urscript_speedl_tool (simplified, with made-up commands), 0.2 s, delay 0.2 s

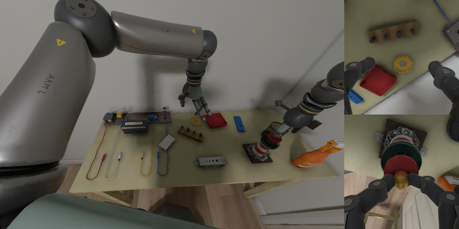R 488 440 300, 0 100 0, 90 0 43, 13, tips 0 -17 144, 23 80 144, 0 14 146, -23 79 145. L 89 402 427, 0 100 1, -73 0 69, 70, tips 0 45 145, 23 -101 131, 0 -43 147, -23 -101 130. Base. Head 10 46. Camera 641, 0 72 69, 100 0 0

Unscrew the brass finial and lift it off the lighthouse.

right: speedl(in_tool([0.006, 0.001, 0.003, 0.00, 0.01, -0.04]), a=5)
right: rq_move(254)
right: set_thumb([0.000, 0.000, 0.000])
right: set_index([0.000, -0.005, 0.003])
right: set_middle([0.000, 0.000, 0.000])
right: set_ring([0.000, 0.000, 0.000])
left: speedl(in_tool([0.000, 0.000, 0.000, 0.00, 0.00, 0.00]), a=5)
left: rq_move(114)
left: set_thumb([0.000, 0.000, 0.000])
left: set_index([0.000, 0.000, 0.000])
left: set_middle([0.000, 0.000, 0.000])
left: set_ring([0.000, 0.000, 0.000])
set_base([0.000, 0.000, 0.00])
set_head([0.00, 0.00])
